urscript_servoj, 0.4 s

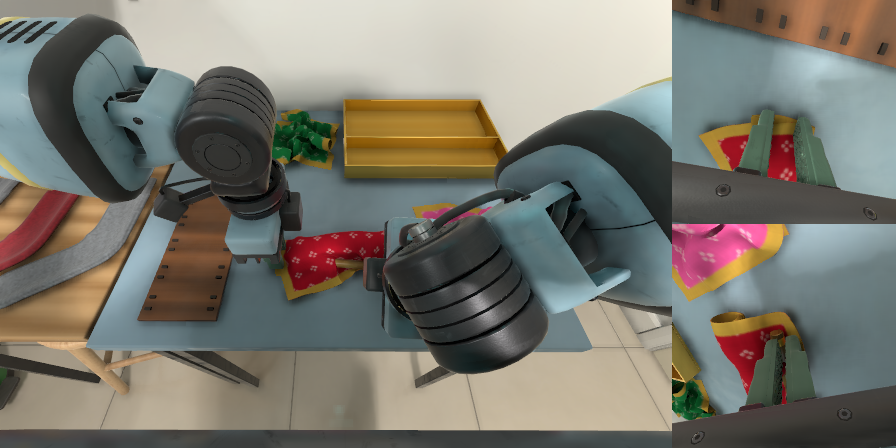R joints 146 22 -107 140 66 -84 33, 414 -73 20, 49 1 -87, -87 5 -49, 6. L joints 139 29 -100 118 96 -81 -3, 444 85 15, 1 -1 -100, 100 0 1, 20. Torso joints 217. Base. Head 0 54. Camera 244 0 365, 58 0 -81, 0 -100 0
servoj([2.5420, 0.3893, -1.8758, 2.4360, 1.1491, -1.4711, 0.5763]) # right
rq_move(242) # right
servoj([2.4271, 0.5102, -1.7468, 2.0564, 1.6725, -1.4146, -0.0441]) # left
rq_move(209) # left
set_torso([0.217])
set_base([0.000, 0.000, 0.0000])
set_head([0.0017, 0.9498])

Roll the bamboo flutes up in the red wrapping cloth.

servoj([2.5441, 0.3911, -1.8721, 2.4353, 1.1557, -1.4703, 0.5733]) # right
rq_move(237) # right
servoj([2.4253, 0.5095, -1.7483, 2.0553, 1.6713, -1.4137, -0.0442]) # left
